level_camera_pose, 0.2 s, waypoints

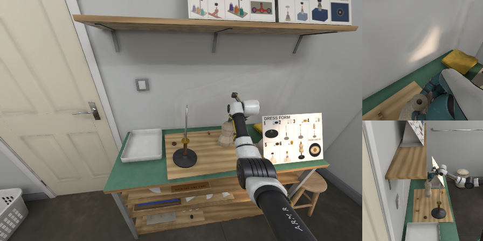R 335 396 683, -35 84 42, 78 1 63, 17, tips 15 25 124, 15 69 125, 6 43 67, -10 40 59, -21 40 54. Base. Camera 612, 1 51 86, 100 -1 0
R584599421465584542578501563017t500500500i500500500m500500500r500500500l500500500 B500500500

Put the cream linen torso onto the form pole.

R584599421465584542578501563002t501512498i502487497m500500499r500501498l500500499
